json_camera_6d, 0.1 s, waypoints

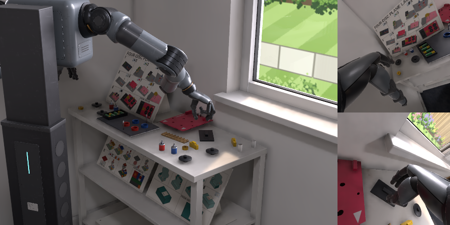R 148 19 2166, -1 94 34, 100 1 0, 33, tips 17 22 124, 26 71 125, 6 71 125, -13 40 67. L -497 -158 2341, 0 94 34, -63 26 -73, 96, tips 17 13 122, 29 -106 123, 6 -107 125, -18 -107 121. Base. Camera 849, 0 -94 -34
{"right": {"position": [0.148, 0.019, 2.166], "rotation": [0.004, -0.341, 0.940, 1.000, 0.009, 0.000], "gripper": 0.033, "thumb": [0.017, 0.022, 0.124], "index": [0.026, 0.071, 0.125], "middle": [0.006, 0.071, 0.125], "ring": [-0.013, 0.040, 0.067]}, "left": {"position": [-0.497, -0.158, 2.341], "rotation": [0.773, 0.217, -0.596, -0.634, 0.259, -0.728], "gripper": 0.096, "thumb": [0.017, 0.013, 0.122], "index": [0.029, -0.106, 0.123], "middle": [0.006, -0.107, 0.125], "ring": [-0.018, -0.107, 0.121]}, "base": [0.000, 0.000, 0.000]}

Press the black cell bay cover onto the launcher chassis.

{"right": {"position": [0.161, 0.030, 2.162], "rotation": [-0.018, -0.341, 0.940, 1.000, -0.002, 0.019], "gripper": 0.033, "thumb": [0.017, 0.022, 0.124], "index": [0.026, 0.071, 0.125], "middle": [0.006, 0.071, 0.125], "ring": [-0.013, 0.041, 0.066]}, "left": {"position": [-0.497, -0.159, 2.341], "rotation": [0.773, 0.217, -0.596, -0.634, 0.259, -0.729], "gripper": 0.096, "thumb": [0.017, 0.013, 0.122], "index": [0.029, -0.106, 0.123], "middle": [0.006, -0.107, 0.125], "ring": [-0.018, -0.107, 0.121]}, "base": [0.000, 0.000, 0.000]}
